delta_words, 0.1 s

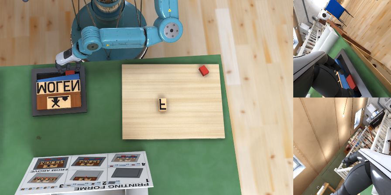R -329 962 545, 43 -1 -90, -90 -1 -43, 96, tips 15 -12 123, 21 106 124, 4 106 125. L -216 1445 544, 3 97 -22, 99 0 15, 27, tips 15 -17 124, 15 -76 126, 6 -43 72. Base. Camera 1492, 6 96 29, 100 -6 0

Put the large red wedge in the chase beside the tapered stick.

R right 0t500500500 L right 16 up 16 near 11 tipnear 2 ccw 3 tipleft 3 open 6t500504501i501495500m500500502 B500500500
